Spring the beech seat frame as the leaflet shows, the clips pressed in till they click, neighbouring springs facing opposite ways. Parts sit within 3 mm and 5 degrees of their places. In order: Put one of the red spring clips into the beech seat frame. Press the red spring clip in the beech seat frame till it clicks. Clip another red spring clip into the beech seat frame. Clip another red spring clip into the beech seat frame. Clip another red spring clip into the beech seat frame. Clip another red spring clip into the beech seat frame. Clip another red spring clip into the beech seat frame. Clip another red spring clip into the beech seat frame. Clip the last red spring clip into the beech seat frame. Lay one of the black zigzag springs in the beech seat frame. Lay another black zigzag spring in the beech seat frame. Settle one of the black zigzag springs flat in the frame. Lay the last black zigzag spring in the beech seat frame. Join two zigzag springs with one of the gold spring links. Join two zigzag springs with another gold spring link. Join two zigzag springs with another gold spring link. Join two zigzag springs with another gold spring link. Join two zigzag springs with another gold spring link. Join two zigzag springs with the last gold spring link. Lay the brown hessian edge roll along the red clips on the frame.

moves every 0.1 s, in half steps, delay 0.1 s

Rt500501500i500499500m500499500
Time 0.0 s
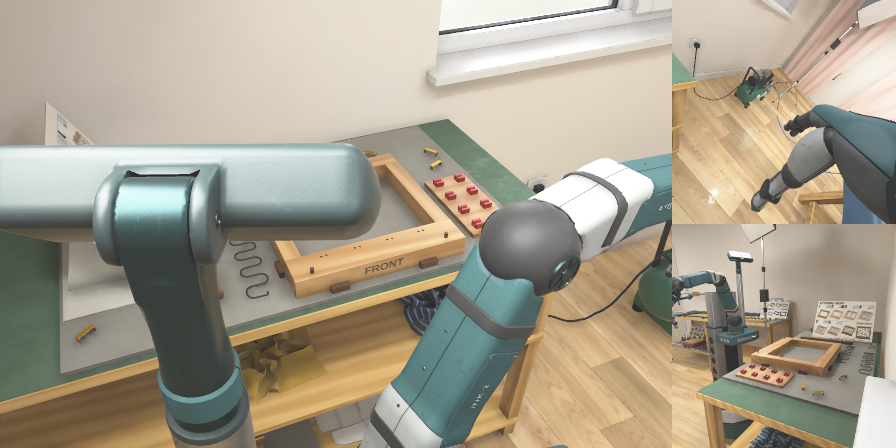C538 R642658428500600500585500553096t515488623i521606624m504606625e546597362

R485502511500496500500t500512501i500488501m500488500
R463502526498492502500t500511501i500487501
R436502547498486502500t500515501i500486501m500488500
R413504564498480504500t500512500i500488500m500488500
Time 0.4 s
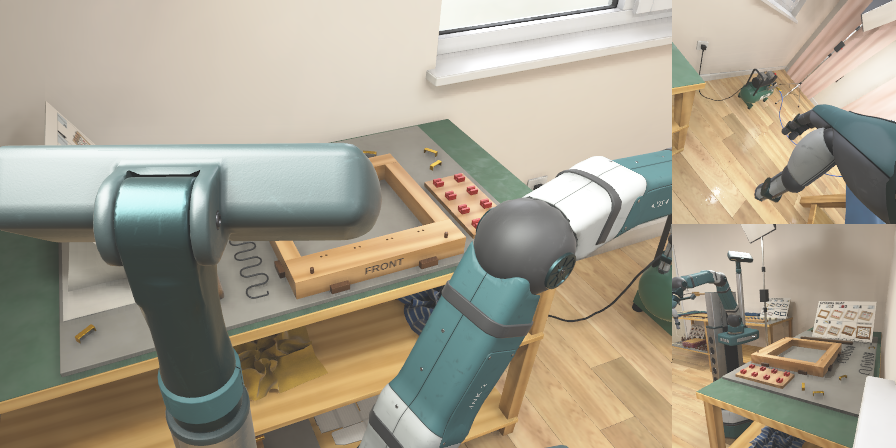C538 R638659431499600500583501556082t515498624i521594625m504596625e544597362

R398506575496478504500t500513500i500489500m500488500
R390506580496476506500t500512500i500490500m500488500
R386504578496474504500t500512500i500489500m500488500
R379506572496474504500t500510500i500488500m500488500
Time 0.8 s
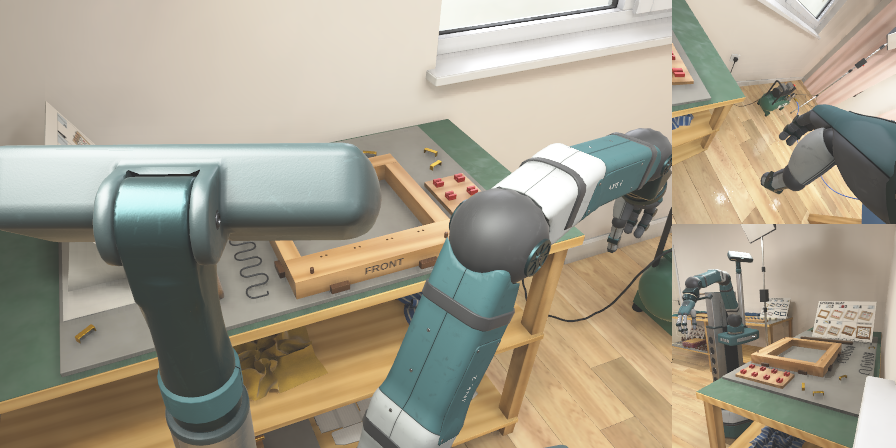C538 R618660446497600497573505569054t515513624i521581626m504582625e538595364

R375506564496474504500t500509500i500495500m500493500
R371506556496474504500t500502500i500495500m500495500
R366506553494474504500t500503500m500497500
R364506549494474504500i500496499
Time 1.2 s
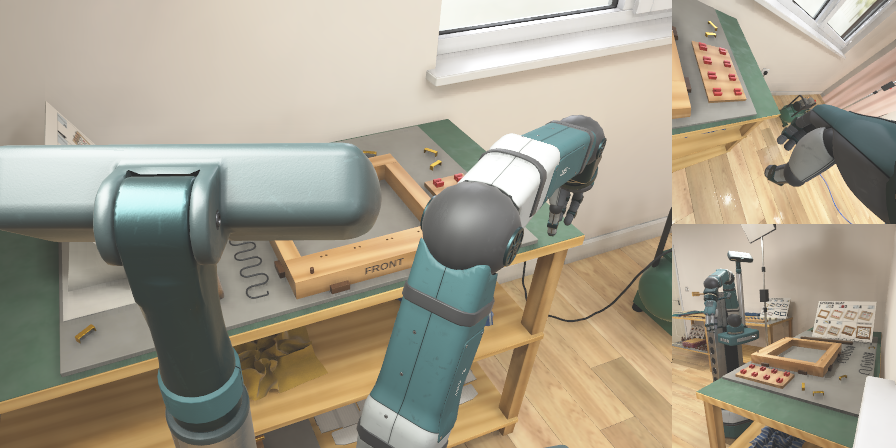C538 R593661457495600493558508581036t515521625i521572626m504573625e531593365

R364508543494474504500t501510498i500492498m500496499
R362506535494474504500t500503499i500498499m500498499
R359506525494472504500t500499500i500502501m499500500
R359506519494472502500m500501501
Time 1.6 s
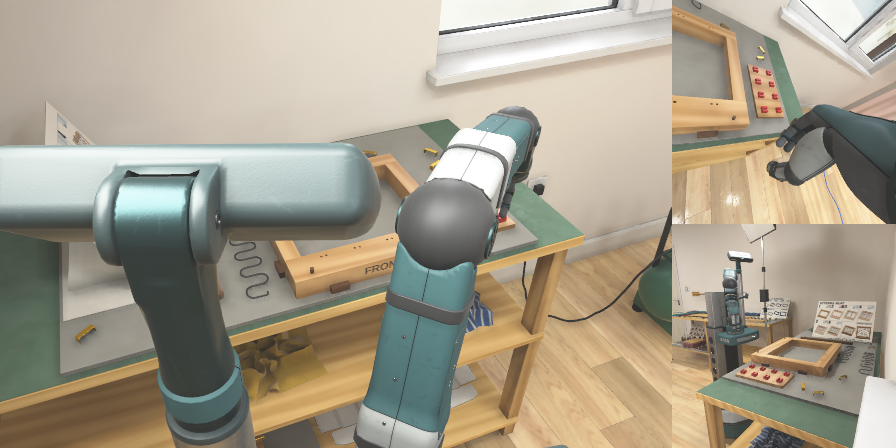C538 R566663465495599488542513590026t516527623i521566624m504569625e524592365

R356506511494472502500t500497501i500503501
R356506505494472502500
R356508497494472502500
R357508487492472502500
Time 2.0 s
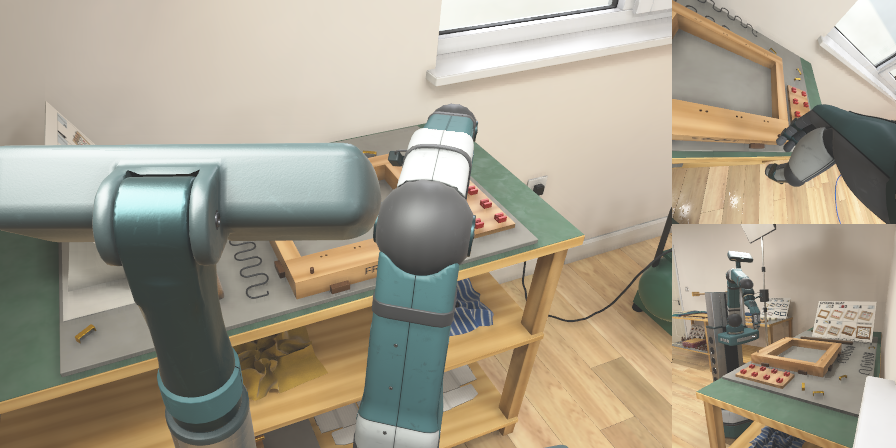C538 R539664466496599483522517596032t515523624i521570626m504570626e519591362

R357508479492470502500
R358506473492470502500
R360506465492470500500
R362508457492470500500
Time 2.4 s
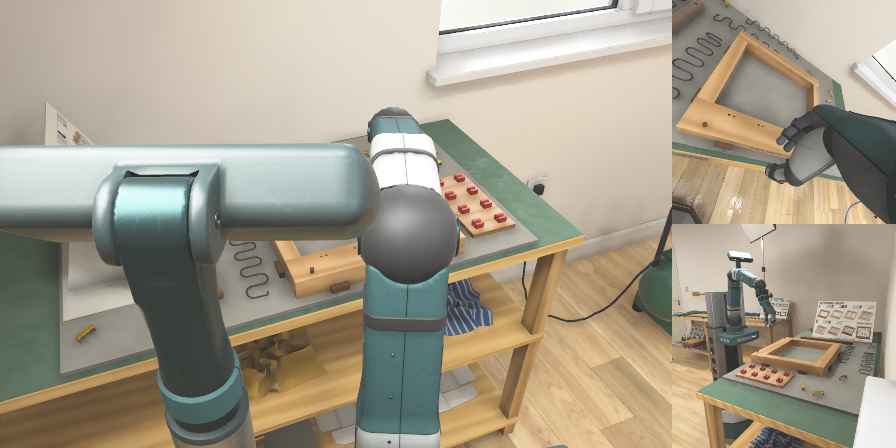C538 R512666461500597477502523597032t515523624i521570626m504570626e514590359

R365508447494468500500
R369508438492468500500
R372506430492468500500
R376508424492468498500
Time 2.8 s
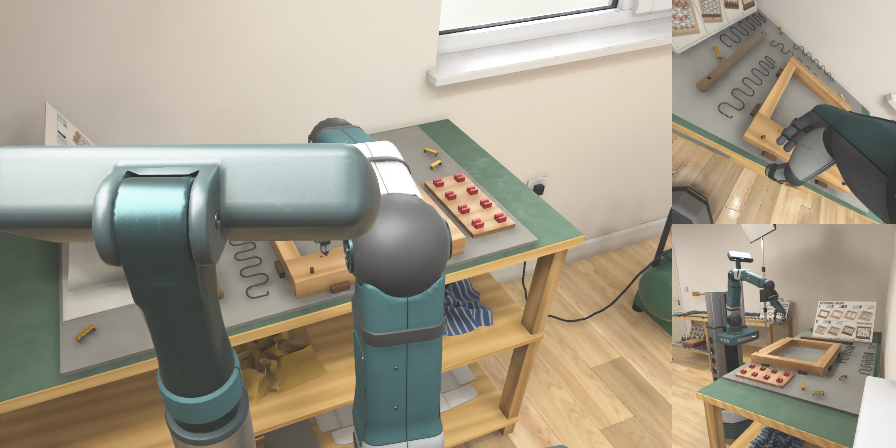C538 R487667450506596473480527594032t515523624i521570626m504570626e511589354

R382508416492466498500
R387508407492466498500
R395508399492466498500
R401508393492466496500
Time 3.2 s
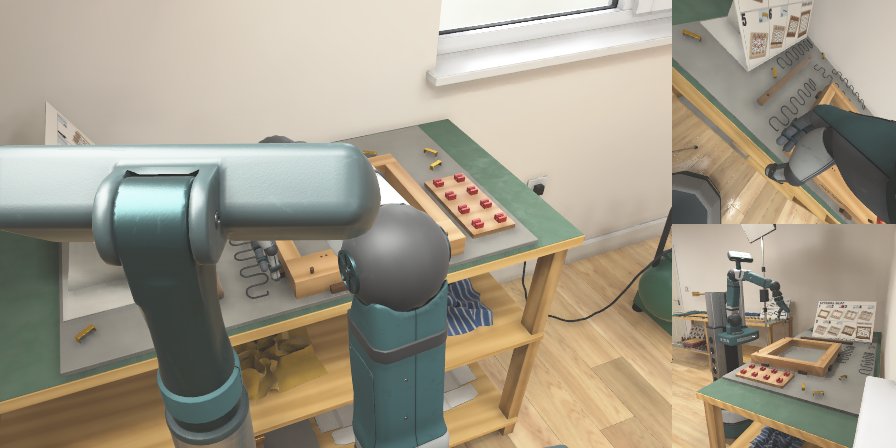C538 R466669433515595471459532585032t515523624i521570626m504570626e510588349

R408510386492464496500
R416510380492464496500
R428508373494462494500
R437510369494462494500
